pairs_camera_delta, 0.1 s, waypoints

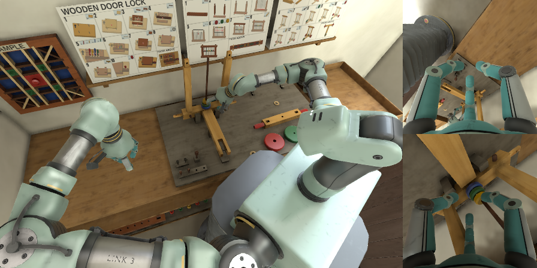R 72 -169 1079, -40 18 90, -62 -77 -13, 50, tips 0 -33 146, 29 16 146, -29 16 146. L -248 88 680, -2 56 83, -100 -2 0, 27, tips 0 22 146, 19 -11 146, -19 -11 146. Base. Camera 1780, 2 -56 -83

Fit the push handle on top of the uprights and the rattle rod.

R: position x=+4 y=+1 z=-4 rotation rx=-0.4 ry=+0.2 rz=+0.0 grip=-1 thumb thumb_x=+0 thumb_y=-1 thumb_z=+0 index index_x=+0 index_y=+0 index_z=+0 middle middle_x=+0 middle_y=+0 middle_z=+0 | L: position x=-1 y=+0 z=+1 rotation rx=+0.1 ry=+0.0 rz=-0.2 grip=+1 thumb thumb_x=+0 thumb_y=+0 thumb_z=+0 index index_x=+0 index_y=+0 index_z=+0 middle middle_x=+1 middle_y=+0 middle_z=+0 | base forward=+0 left=+0 turn_left=+0.0
